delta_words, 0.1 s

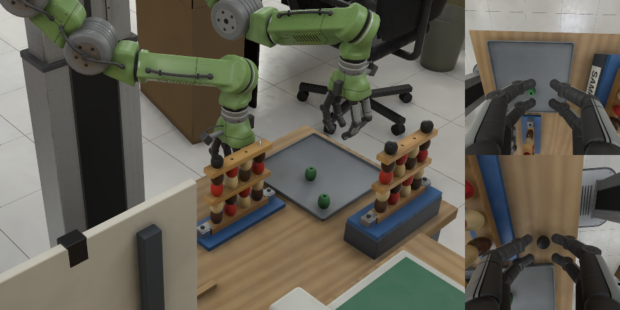R 27 979 1357, 0 100 0, -64 0 77, 30, tips 18 -23 146, 18 23 147, -18 23 146, -18 -23 146. L 277 880 1401, 0 100 0, 68 0 -74, 22, tips 19 19 147, 18 -19 146, -18 -19 147, -18 19 146. Base. Camera 1019, 1 57 82, 100 -3 0

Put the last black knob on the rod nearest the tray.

R left 1 down 9 close 8t500504500i500495500m500497500r500504500 L left 1 close 1t500499500i500501500m500500500r500499500 B500500500
